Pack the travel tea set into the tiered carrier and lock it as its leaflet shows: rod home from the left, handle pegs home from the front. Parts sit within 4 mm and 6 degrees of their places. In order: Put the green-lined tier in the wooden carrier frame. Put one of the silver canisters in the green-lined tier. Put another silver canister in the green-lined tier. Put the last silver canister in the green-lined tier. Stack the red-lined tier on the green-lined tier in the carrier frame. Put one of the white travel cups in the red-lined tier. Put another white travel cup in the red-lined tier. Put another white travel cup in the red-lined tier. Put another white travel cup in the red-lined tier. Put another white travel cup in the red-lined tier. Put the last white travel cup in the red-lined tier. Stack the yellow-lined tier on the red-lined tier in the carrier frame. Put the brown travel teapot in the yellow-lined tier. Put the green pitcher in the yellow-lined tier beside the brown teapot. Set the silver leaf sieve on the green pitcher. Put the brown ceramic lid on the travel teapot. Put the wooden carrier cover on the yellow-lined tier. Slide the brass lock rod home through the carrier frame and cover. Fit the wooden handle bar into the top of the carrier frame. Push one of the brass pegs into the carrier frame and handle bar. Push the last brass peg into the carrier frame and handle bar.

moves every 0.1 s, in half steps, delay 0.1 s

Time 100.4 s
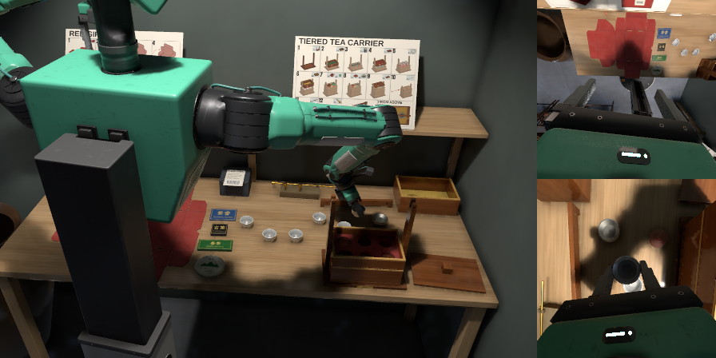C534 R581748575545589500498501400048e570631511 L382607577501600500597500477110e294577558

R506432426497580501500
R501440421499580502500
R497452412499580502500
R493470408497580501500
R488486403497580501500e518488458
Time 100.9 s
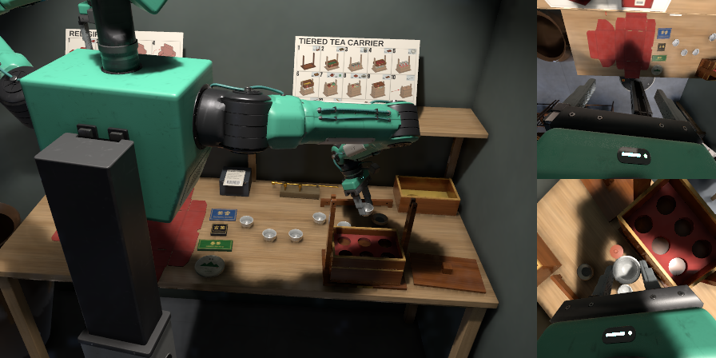C534 R581733554533589469432500427048e577625498 L383607577501600500597500477110e294577558

R484504403500576500500e516494457
R485520415500566500500e512506456
R490536442499544502500
R496542478499516502500
R495528497
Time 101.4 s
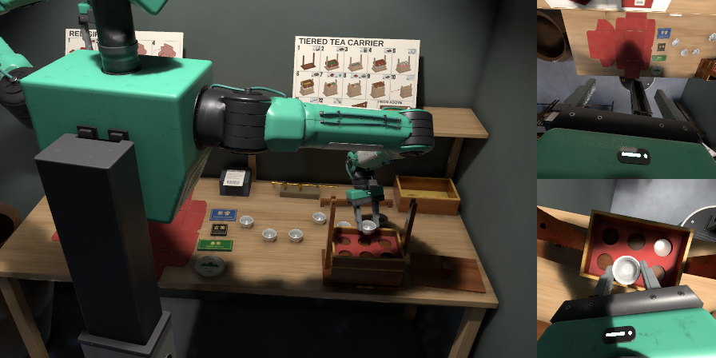C534 R578739534511589456404498474048e579627491 L383607577501600501597500477110e294577558

R497510501
hold
hold
hold
R499496497500502500500
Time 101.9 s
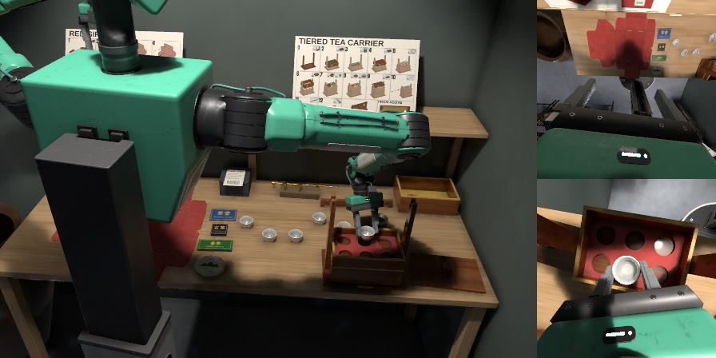C534 R578741534511589456404499473048e579628491 L383607577501600500597500477110e294577558

hold
R498498499
hold
hold
R496508500501498498500
